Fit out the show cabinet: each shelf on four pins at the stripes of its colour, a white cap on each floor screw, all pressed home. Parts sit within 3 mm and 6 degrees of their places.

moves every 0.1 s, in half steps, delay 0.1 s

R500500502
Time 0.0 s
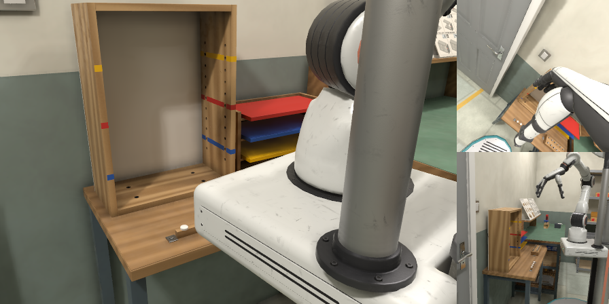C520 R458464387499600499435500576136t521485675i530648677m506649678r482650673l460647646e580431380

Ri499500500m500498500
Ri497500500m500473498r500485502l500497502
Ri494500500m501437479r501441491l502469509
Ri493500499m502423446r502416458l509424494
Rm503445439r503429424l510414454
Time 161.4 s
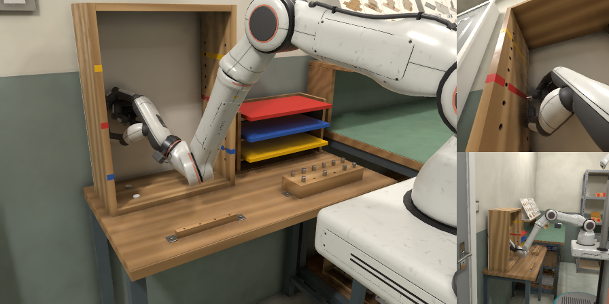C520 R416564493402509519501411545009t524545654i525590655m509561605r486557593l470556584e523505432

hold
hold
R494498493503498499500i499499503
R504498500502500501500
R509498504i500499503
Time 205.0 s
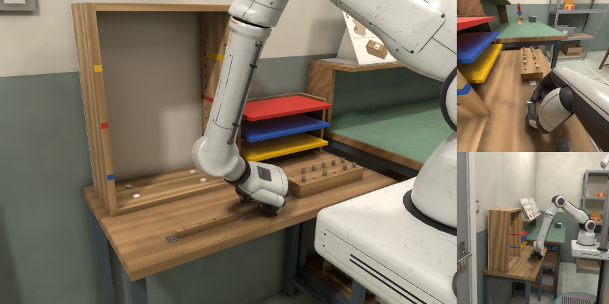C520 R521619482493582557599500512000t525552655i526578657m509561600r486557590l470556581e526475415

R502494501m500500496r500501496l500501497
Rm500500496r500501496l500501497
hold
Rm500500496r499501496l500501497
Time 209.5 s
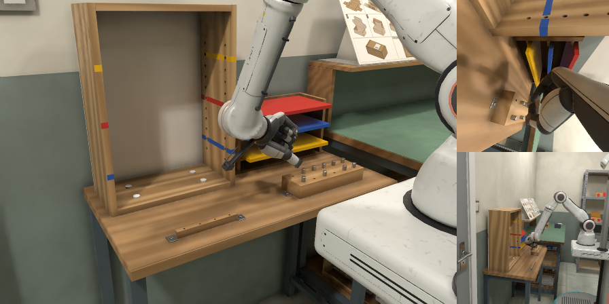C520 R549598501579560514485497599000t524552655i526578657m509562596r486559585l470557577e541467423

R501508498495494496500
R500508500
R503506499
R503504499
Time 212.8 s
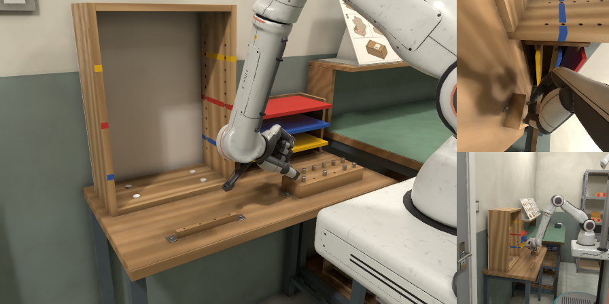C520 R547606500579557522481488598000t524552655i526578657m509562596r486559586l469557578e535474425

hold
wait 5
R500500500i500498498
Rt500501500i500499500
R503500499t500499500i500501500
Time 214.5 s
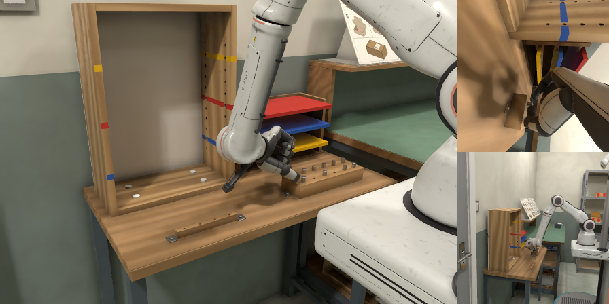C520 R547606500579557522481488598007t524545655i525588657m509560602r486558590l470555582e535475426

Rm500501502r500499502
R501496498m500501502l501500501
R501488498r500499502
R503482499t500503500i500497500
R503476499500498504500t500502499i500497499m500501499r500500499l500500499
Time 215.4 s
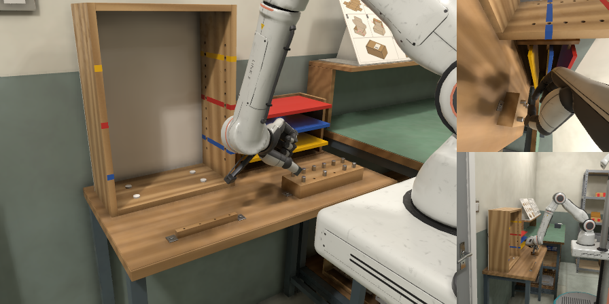C520 R548601498575561524480485597005t524548655i525586656m509562605r486557593l470555584e539468422

R529498462505496524500t500501500i500498500m500500499r500500499l500500499
R523500471504498521500t500500501i500499500m500500502r500500502l501500502
R514502482502498516500i500500501r500500501
R507506490501500509500i500501500m500500502
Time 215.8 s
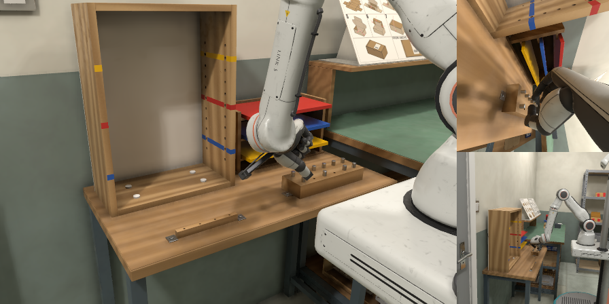C520 R553601491562572529481478596003t524548654i525584656m509562604r486557592l470556583e545460418

R503510497
R500508500
R502504501
Ri500499500
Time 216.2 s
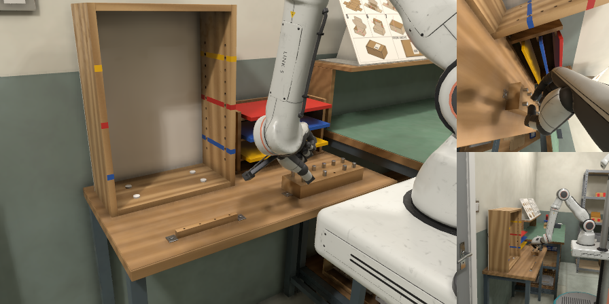C520 R553603490560575529481477596004t524548655i525585657m509562605r486557594l470556584e545461419

hold
R501498498
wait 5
R502506501
R504514502
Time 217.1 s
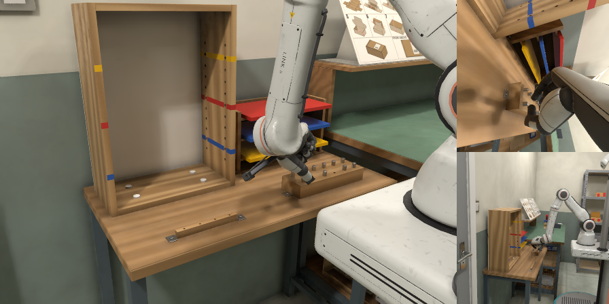C520 R553603490560575529481477596004t524548655i525585657m509562605r486557594l470556584e545461419

R504514500
R503512499
R501508498
R501504498
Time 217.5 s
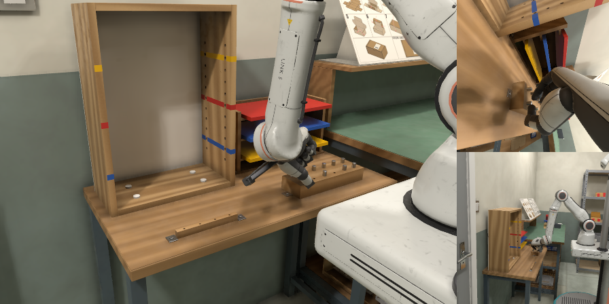C520 R554607490560575529481477596004t524548655i525585657m509562605r486557594l470556584e543463421

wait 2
Rt500503500i500497500
Rt500505500i500495500
hold
Rt500504500i501495500
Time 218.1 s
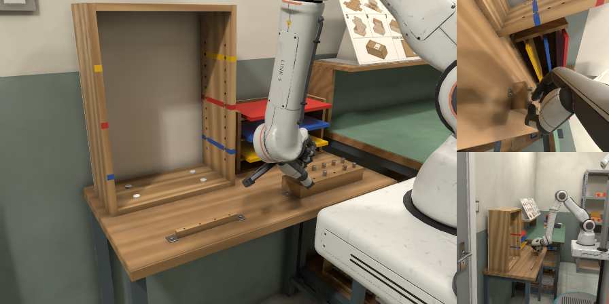C520 R554607490560575529481477596002t524550655i525584657m509562605r486557594l470556584e543464421

Rt500503500i501495500
Rt500499499i500499499
Rt500500498i500499498m500500498r500500498l500500499
Rm500500497r500500497l500500497
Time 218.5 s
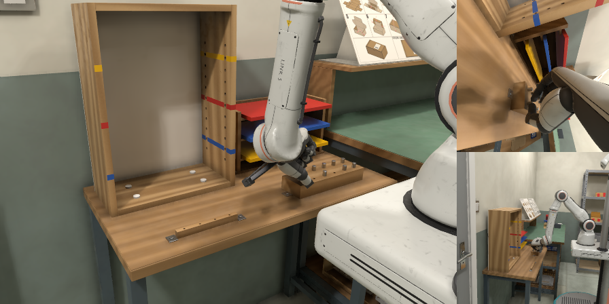C520 R553607490560575529481477596000t524553655i526580657m509562605r486557594l470556584e543464421

Rt500502500i500498500m500500496r500501496
Ri500498500m500500497l500500497
Rm500500498
Rr500500499
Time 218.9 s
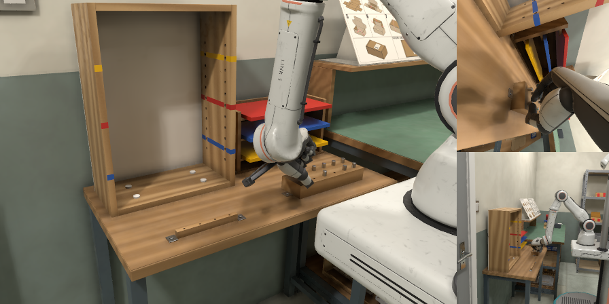C520 R553607490560575529481477596000t524553655i526580657m509562601r486558590l470556581e543464421

R503498499m500500499
R503494499
R503488499
R502482501
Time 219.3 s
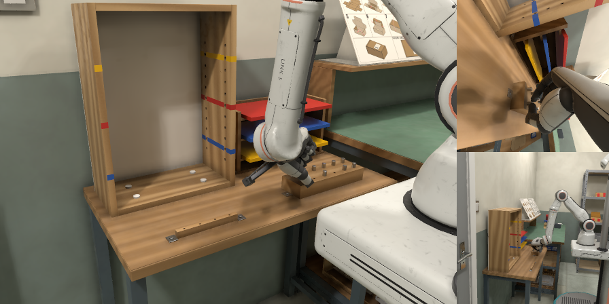C520 R554606490560575529481477596000t524553655i526579657m509562600r486558589l469556580e543463421

R500474500501498503500
R496466498503494508500
R486462496509490515500
R476462494513488521500
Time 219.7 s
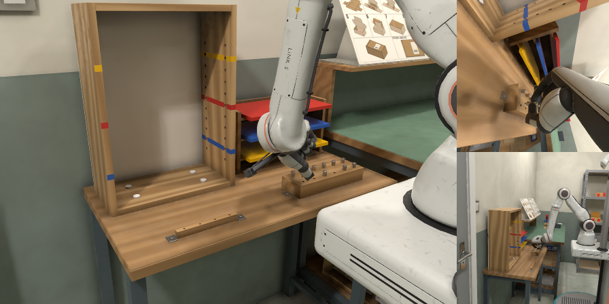C520 R553600490556576533480475595000t524553655i526579657m509562600r486558589l469556580e547459418

R459462493513484525500
R446462494514482528500
R434462496514482528500
R427460497512482527500
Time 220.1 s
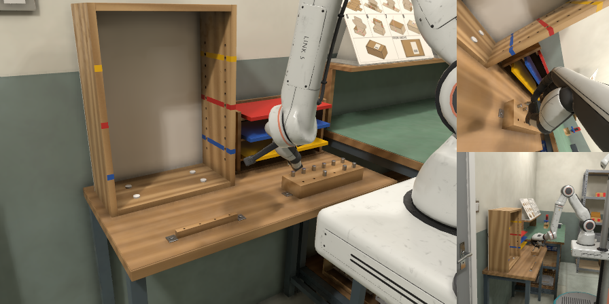C520 R541592490536581547474460588000t524553655i526579657m509562600r486558589l469556580e551453412

R421460497512480529500
R419458496512480529500
R419458496510480528500
R418458498510478528500
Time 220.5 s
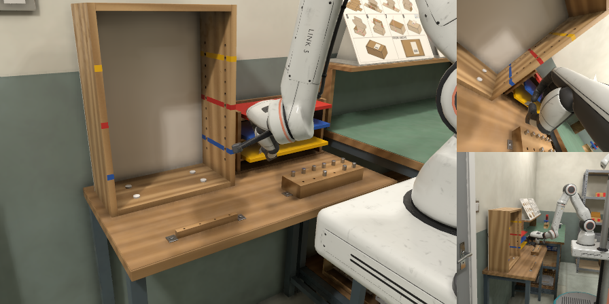C520 R522583490511581558472447580000t524553655i526579657m509562600r486558589l469556580e552450407

R418458499509478530500
R417456501509478530500
R417454506508480527500
R415454509508480527500
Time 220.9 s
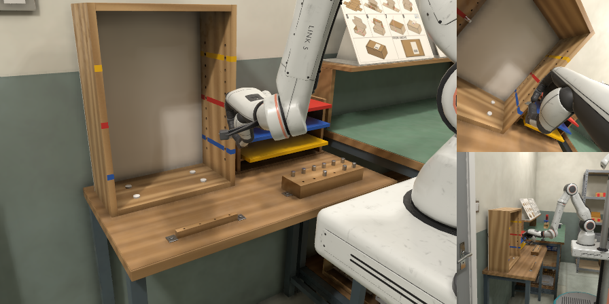C520 R502574490485576563472436571000t524553655i526579657m509562600r486558589l469556580e553449405

R417452510508478527500
R419452511508478527500
R418452513507478529500
R418454513506480527500
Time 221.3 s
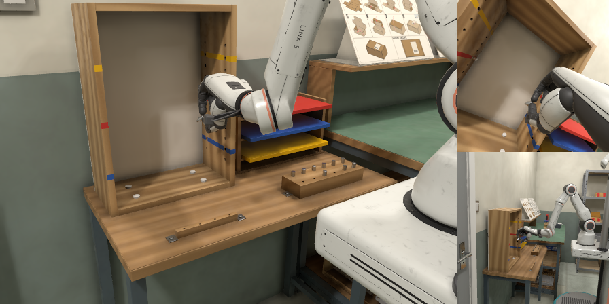C520 R482563492461567563475427563000t524553655i526579657m509562600r486558589l469556580e551450406

R420452514506480527500
R421450512506478527500
R420450514505476528500
R422448514505476528500
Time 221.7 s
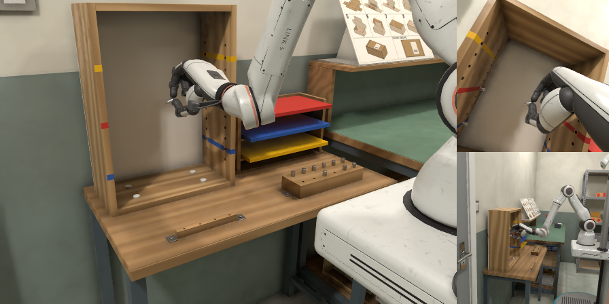C520 R463552495439555557481420556000t524553655i526579657m509562600r486558589l469556580e548453410

R422448514507476529500
R423450513507476529500
R425454512505476528500
R431454509504476526500
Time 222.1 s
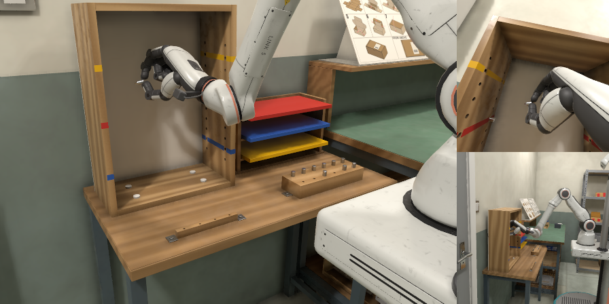C520 R444540497420538547488414550000t524553655i526579657m509562600r486558589l469556580e544459415

R433458508504474526500
R439462506503474528500
R448472504504476526500
R458478502503478523500
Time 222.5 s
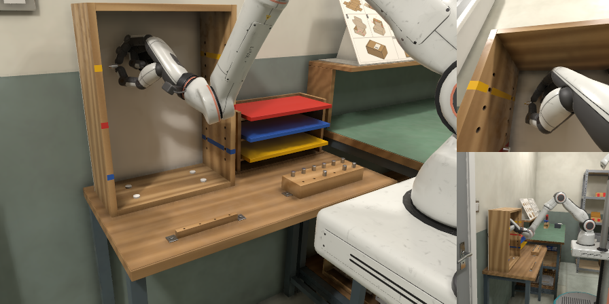C520 R428531497407521530495411546000t524553655i526579657m509562600r486558589l469556580e539468422

R472488499503482519500
R484494497503486514500
R491498496501492507500
R492498494
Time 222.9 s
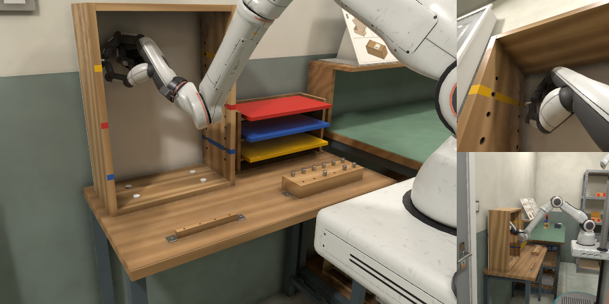C520 R421528496402509518499410544000t524553655i526579657m509562600r486558589l469556580e534477427

hold
R499498497
hold
hold
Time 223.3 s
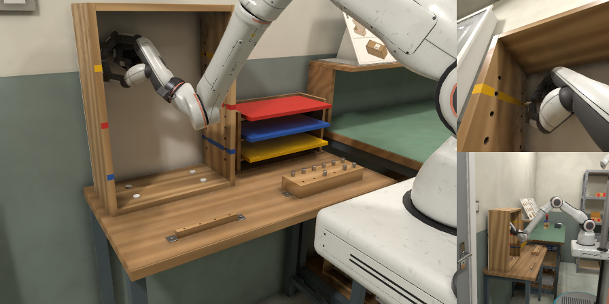C520 R420528495402509518499410544000t524553655i526579657m509562600r486558589l469556580e533478427

hold
hold
hold
R504496500
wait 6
R500498500503498497500t501504498i500497499m500500499r500500499l501501499
R497496501504496495500t502506497i501495498m500500496r500501496l501501497
R497496501502498496500l501501497
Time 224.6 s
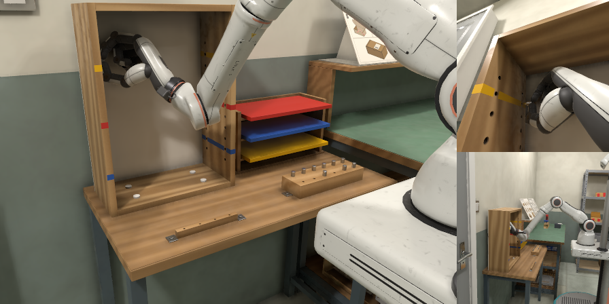C520 R420528495402510517498410543000t524553655i526579657m509562600r486558589l470556580e534478427

R497496497501500498500t501506497i501494497m500500496r499501496l501501497
R494498493m500500496r499501496l500501497
R494498493m500500496l500501497
R494498493m500500496r500501496l500501497
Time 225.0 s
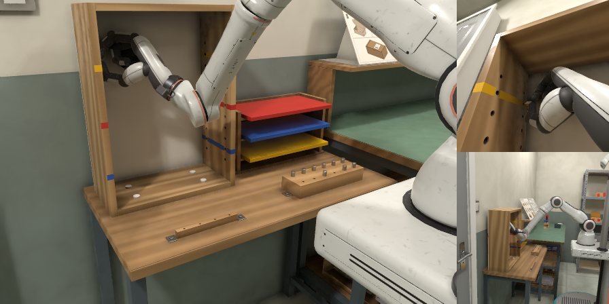C520 R418528495402512516496409542000t525553655i526579657m509562595r486559584l470558576e534477427

R492498492m500501497
R491498492t501507497i501493496m500501497r500502498l500501498
R489498489t501508497i501492496m500502498
Rt502509496i502490495
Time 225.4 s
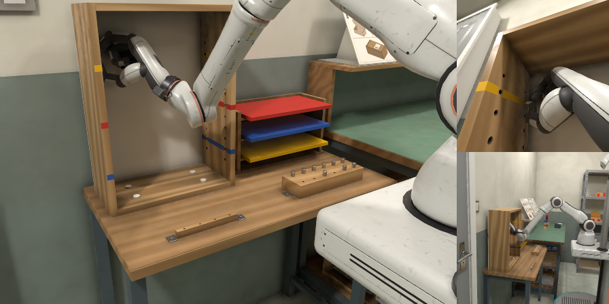C520 R417528495402512517497409542000t524554654i526580657m509563590r486560580l469559573e533478426

R491498490t502510496i502489494
Rt502511495i502488493
R493498491t503512495i503486493
Rt503515493i503484491
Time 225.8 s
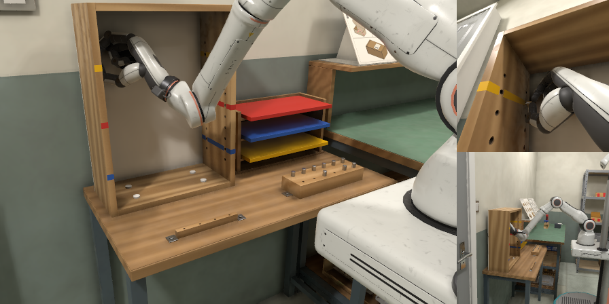C520 R417528494402511517497410542000t524554654i526580657m509564589r486561580l469559572e533478426

R489498489t504523488i505477486m500500501l501500501
R487498486t504525486i505475483
R483498484i506474483
R483498484l500500499
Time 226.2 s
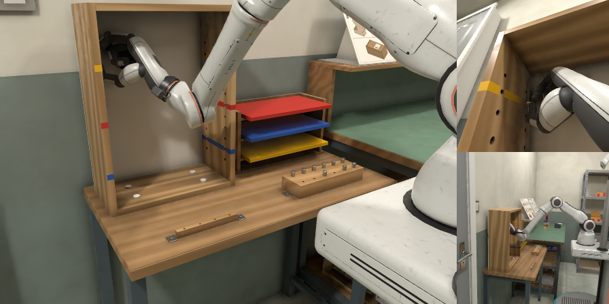C520 R416528494402511517497410543000t524554654i526580657m509564589r486561580l469559573e532478426

R485500485m500500499
R483500484
hold
hold
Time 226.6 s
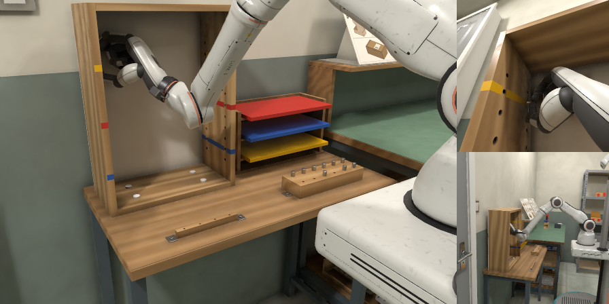C520 R416528494402511517497410543000t524555654i526580657m510564589r486561580l468559572e532478426

R494498493t502513494i503486493
R503498499500500500500t500499500i500499500
R504498500i500501500
R505498498t500498500i500502500
R510500502t500497500i500503500
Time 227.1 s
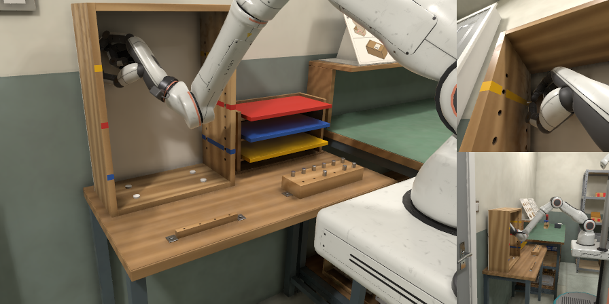C520 R416528494402511517497410543000t524554654i526580657m509564589r486561580l468559572e532478426

R515502506t500496500i500503500
R516510503t500492500i499508499m500498506r500497504l501498504
R511516496i499506499m500497510r500496505
R503514493m499498512r500497509l501497508
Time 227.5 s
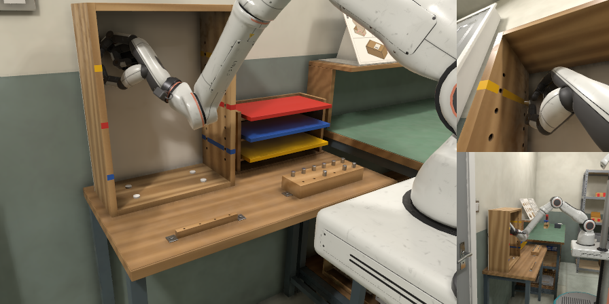C520 R418530494402511517497410543004t524549654i526585657m510564590r486560581l469559573e533478427

R499508493501500503500m499500509r500499507l500499505
R496502494m500501506r500499505l500499504
R494500493m500500503r500500503l501500502
R491498492m500500502r500500503l501500502
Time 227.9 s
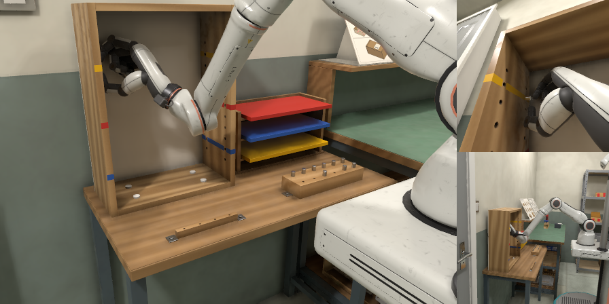C520 R418532493402510517498409542010t524545654i525589657m509562603r486557590l469556580e531480427

R488498488r500500503l501500502
R483498484r500500502l500500503
R479500482
R479500482i500499502m500500501
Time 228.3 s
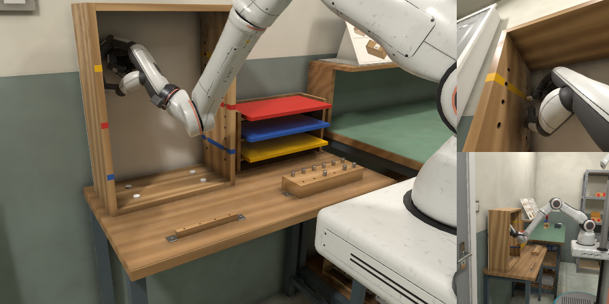C520 R417532493402510518499410543010t524545654i525589655m509561605r486557593l470556583e531480426

hold
R482498481
Ri500498503
R483498484i500498503
R493498491503498499500i500498504
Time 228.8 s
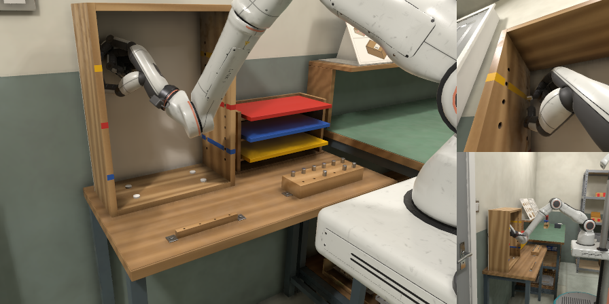C520 R417532493402509518500410544010t524545654i525590655m509561605r486557593l469556584e530481426

R503498499500500500500
R507498503
R510498507t500502500i500496500
R519498511504500495500i500496498
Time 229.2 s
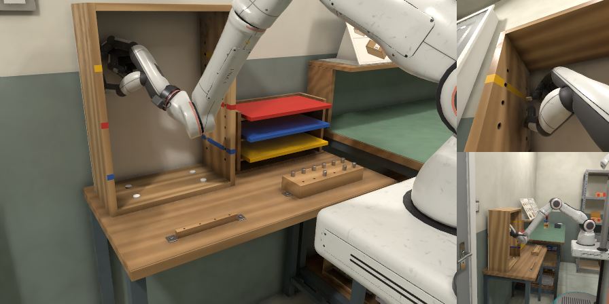C520 R417532493402509518500410544009t524545654i525589658m509561605r486557593l469556584e531481427

R535498515506502492500t501507498i502491495m500501497r500501497l501500498
R551504509507502483500t501512495i502488493m500499495r500500496l501501496
R563512501509502473500t500498500i500500501m500500501r500500501l501499501
R576524491513502469500t500500501i500500501m500500501r500500501l500499501
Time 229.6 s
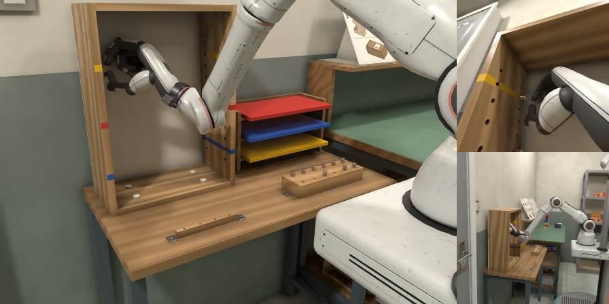C520 R424534496403515519494409541000t525551652i526580654m509562602r486557591l470556582e535477428

R585534484514502467500t500495503i499507503m500501503r500500503l500500502
R587540481512500468500m500501502l500500501
R588542477509500469500i499503501
R588544477508500471500t499499501
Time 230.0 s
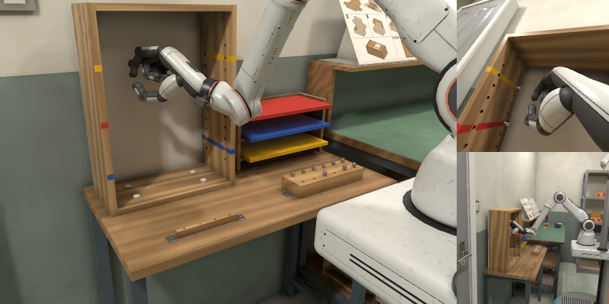C520 R442542493410535524473409532002t525549654i526584656m509562605r486557593l470556584e546466427

R587546474510498472500
R588546477510498472500
R590546478509500473500
R589546480507500475500
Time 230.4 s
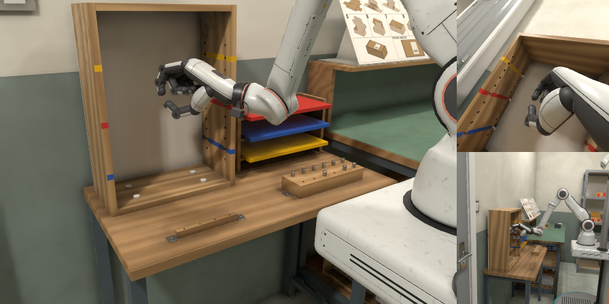C520 R461553488419552528455415526004t524548655i525585656m509562606r486557594l470555585e556459425

R588546483507500475500
R589546490507502473500
R591544496507502475500
R590544504507500475500
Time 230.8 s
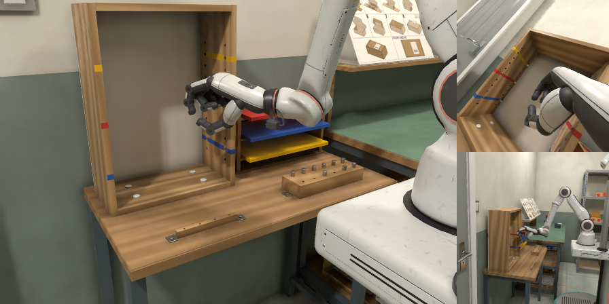C520 R478563485429562532441422522004t524548655i525585656m509562606r486557594l470555585e565455424

R591544511506502476500
R591542517504502476500
R590542519504502476500
R586542522506502476500
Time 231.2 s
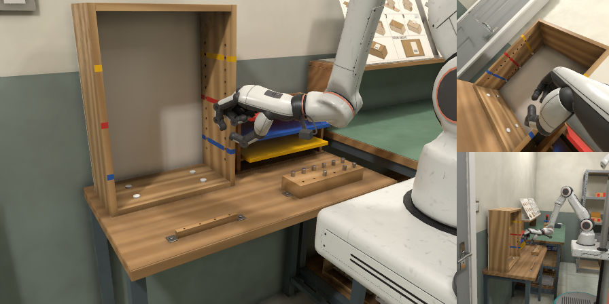C520 R501575487443573537427434519004t524548655i525585656m509562606r486557594l470555585e574453426

R589544525507504475500
R586542528505504474500
R584540527505502474500
R585542530505502474500
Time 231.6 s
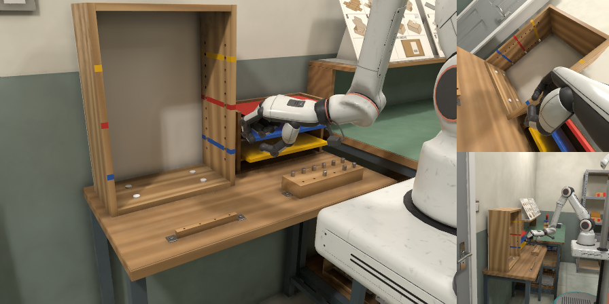C520 R521585493457580542417447518004t524548655i525585656m509562606r486557594l470555585e582454428

R583544529506502472500
R578546527504500469500
R564546523504500471500
R543540516504500476500
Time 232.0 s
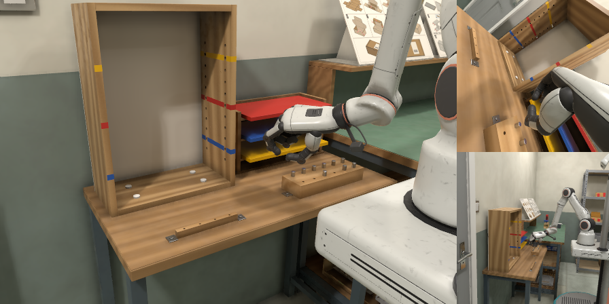C520 R540595499474585545408463516004t524548655i525585656m509562606r486557594l470555585e588456430

R523532508502498479500
R508522501
R500512500500500496500
R498506499
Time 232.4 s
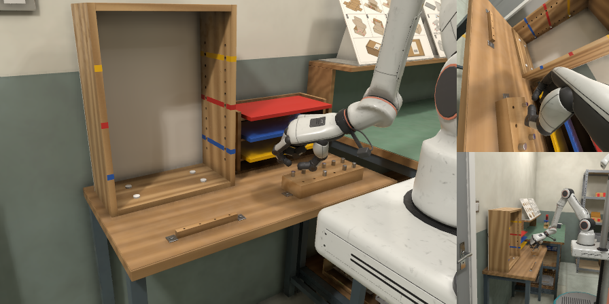C520 R547603502485587546404476515004t524548655i525585656m509562606r486557594l470555585e589458433

hold
hold
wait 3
R499500497
hold
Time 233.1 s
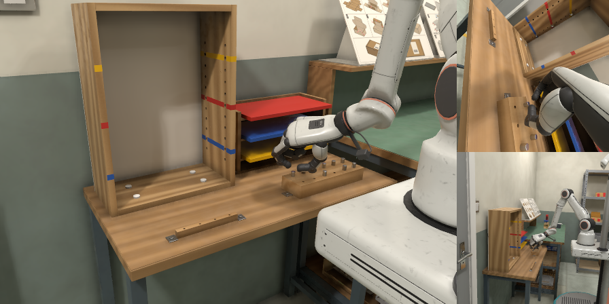C520 R547604502486588546404477515004t524548655i525585656m509562606r486557594l470555585e588458434

hold
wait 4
R501502498501500498500
R503506497
R502510496501500498500
